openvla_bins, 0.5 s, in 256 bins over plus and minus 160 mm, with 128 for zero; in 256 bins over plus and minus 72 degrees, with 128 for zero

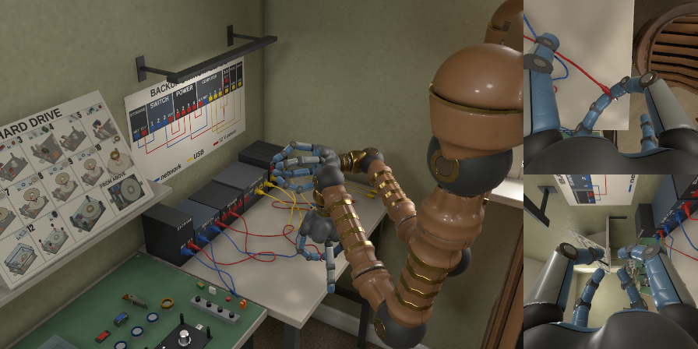R 54 -16 1515, -98 9 -15, 13 96 -27, 43, tips 0 -31 179, 31 0 179, 0 31 179, -31 0 179. L 173 251 1507, -1 83 55, 99 -7 13, 3, tips 0 11 161, 116 0 177, 0 -11 161, -116 0 177. Base. Camera 1011, 0 -87 -49

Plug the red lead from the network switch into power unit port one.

128 128 128 128 128 128 55 128 128 128 128 128 128 128 128 128 128 128 128 88 122 133 138 185 186 0 128 127 127 128 128 128 128 129 128 129 128 128 128 128 128
